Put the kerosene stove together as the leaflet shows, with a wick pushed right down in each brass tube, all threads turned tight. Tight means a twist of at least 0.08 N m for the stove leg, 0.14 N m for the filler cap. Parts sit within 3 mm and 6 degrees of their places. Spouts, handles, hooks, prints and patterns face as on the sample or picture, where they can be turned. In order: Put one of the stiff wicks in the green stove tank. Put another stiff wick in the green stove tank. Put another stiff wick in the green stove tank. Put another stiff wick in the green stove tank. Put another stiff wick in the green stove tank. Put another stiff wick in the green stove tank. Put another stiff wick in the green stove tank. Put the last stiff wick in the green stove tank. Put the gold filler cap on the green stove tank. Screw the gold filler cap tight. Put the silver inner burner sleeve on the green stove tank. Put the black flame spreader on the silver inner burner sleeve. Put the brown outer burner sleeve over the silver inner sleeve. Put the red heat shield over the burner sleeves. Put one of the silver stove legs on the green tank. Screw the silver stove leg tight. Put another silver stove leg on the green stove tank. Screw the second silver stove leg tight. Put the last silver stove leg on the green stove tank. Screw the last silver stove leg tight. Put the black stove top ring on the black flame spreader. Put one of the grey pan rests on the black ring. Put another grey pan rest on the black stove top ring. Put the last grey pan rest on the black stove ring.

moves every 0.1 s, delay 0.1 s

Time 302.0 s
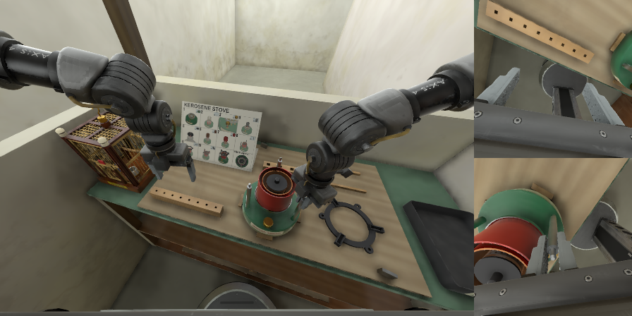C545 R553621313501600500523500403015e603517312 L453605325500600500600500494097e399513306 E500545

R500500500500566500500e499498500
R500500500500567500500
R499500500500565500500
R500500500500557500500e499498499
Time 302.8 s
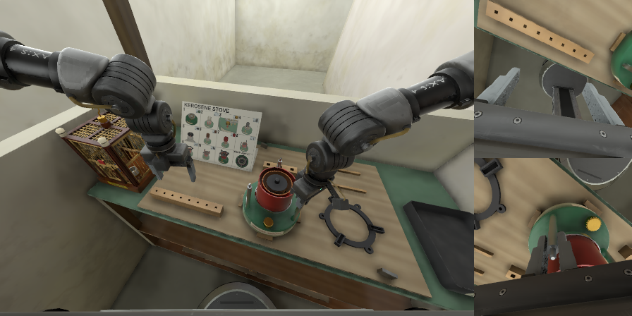C545 R553622313500600499414500449015e603517312 L453605325500600500600500494097e399513306 E500545

hold
R500500500500500500511
hold
hold
hold
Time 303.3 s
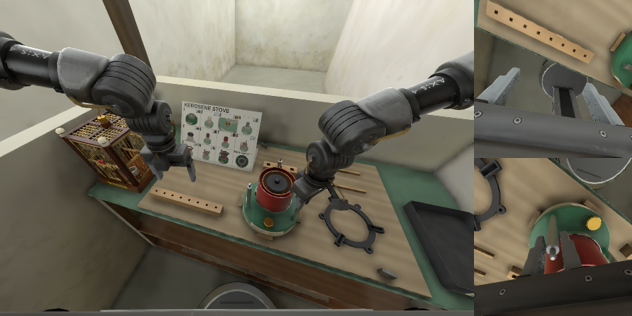C545 R553622313501600499414500449026e603517312 L453605325500600500600500494097e399513306 E500545

R500499500
R500494500
R500486499
R500473499
R501463499
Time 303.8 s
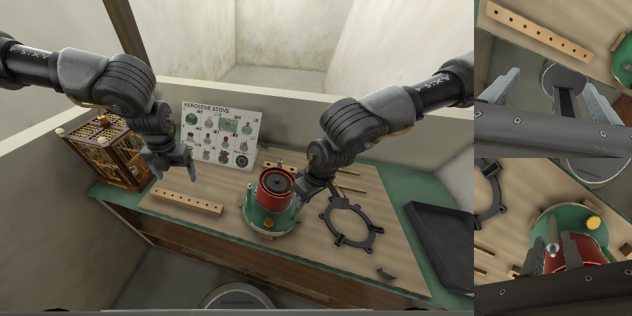C546 R553618312501600499414500449026e604513309 L453605325500600500600500494097e399513306 E500545

R506462501
R515470501500498500538e518480475
R529485503500496500500
R541502504500494500500
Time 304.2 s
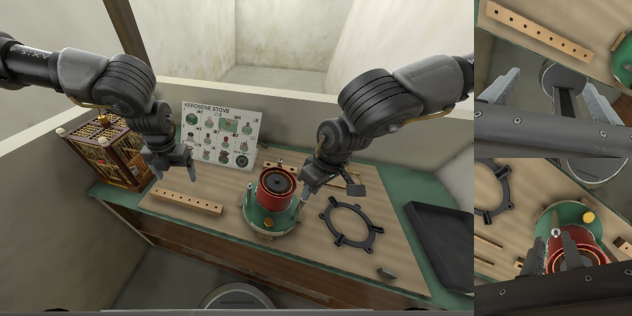C545 R557605313500600500414500448026e612506300 L454605325500600500600500494097e399513306 E500545

R548523502500493500500e545533488
R548540498500493500500e545546494
R544553492500493500500e541557497
R541559487500493500500e539561494
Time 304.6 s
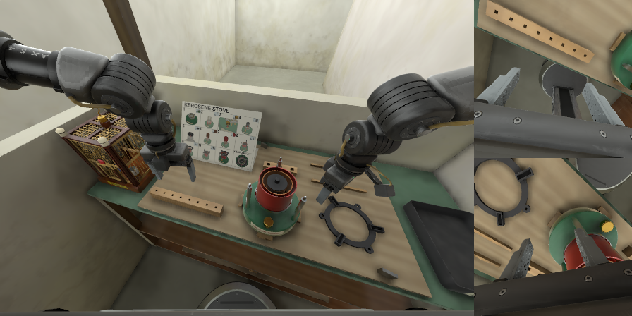C545 R574615313500600499419499441064e628521297 L453605325500600500600500494097e399513306 E500545

R537563482500493500500
R535561479501494500500e532559484
R531558477501495499500e530555481
R526551478501495499500e524548480
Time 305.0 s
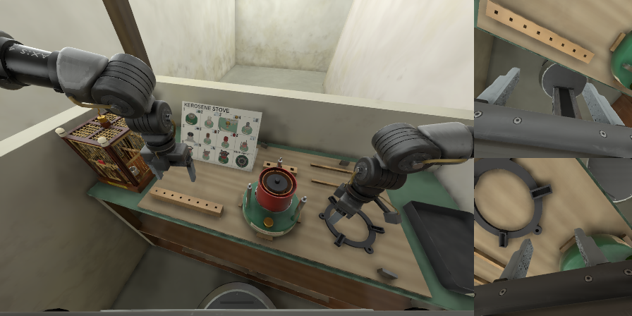C545 R590641306500600500425499433064e641544291 L453605325500600500600500494097e399513306 E500545

R521542481500496500500e518541480
R516533485500497500500e515531481
R510522490e510521486
R506514493501499500500
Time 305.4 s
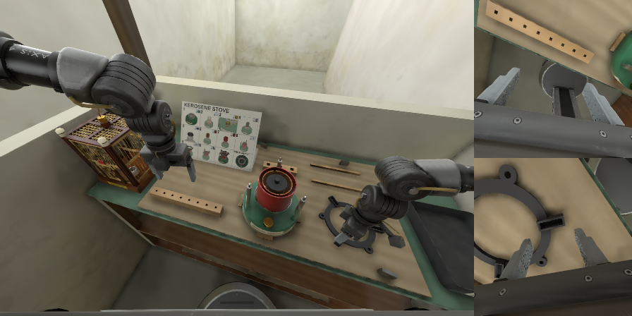C545 R597655300500600499428500430064e647556285 L453605325500600500600500494097e399513306 E500545

R503506497
R501502499
R500500500
hold
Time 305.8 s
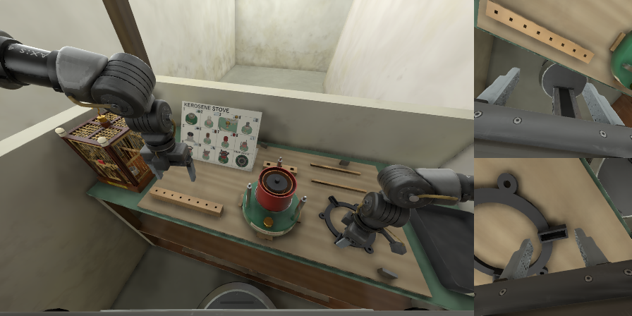C545 R597656299500600500429500430064e648558283 L453605325500600500600500494097e399513306 E500545

hold
R500504500
R499508501
R499514501
R499516502e497514502
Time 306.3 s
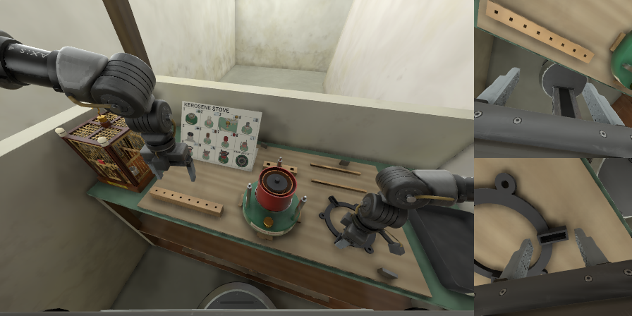C545 R597660299500600500429500430064e648559284 L453605325500600500600500494097e399513306 E500545

R500515500e498514500
R500510500500500500460e500510499
R500505500500500500460e500505500
R500501500500500500460
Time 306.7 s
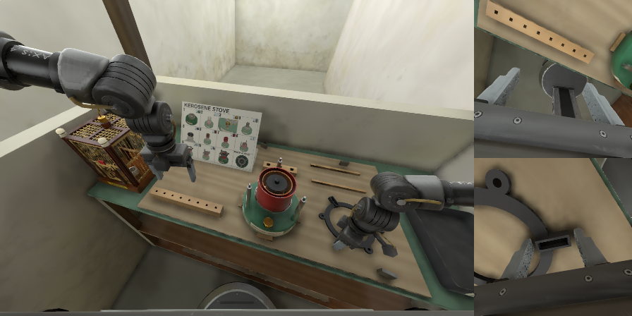C545 R597664299500600500429500430048e648564284 L453605325500600500600500494097e399513306 E500545

R500499500500500500460
R500498500500499500490
R500493500500499500490
R499485500500499500490
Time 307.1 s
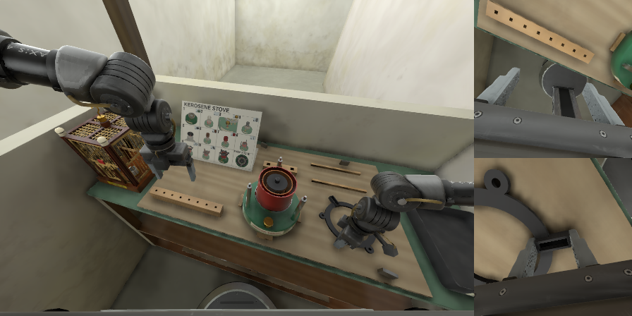C546 R597663299500600499429499429048e648563284 L453605325500600500600500494097e399513306 E500545

R495472504
R489459508501498499500
R480446514501495498500
R472438519501492498500e478458529
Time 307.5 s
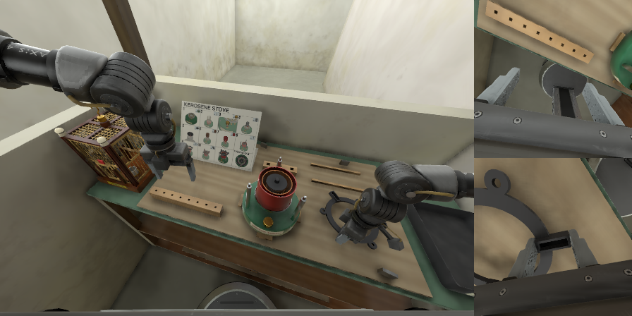C545 R593649301499600498431498428048e646556286 L453604325500600500600500494097e399513306 E500545

R467436522502491499500e472446530
R466436522502491499500e469440526
R466438519502492499500e466436520
R468439516501493499500e467441513
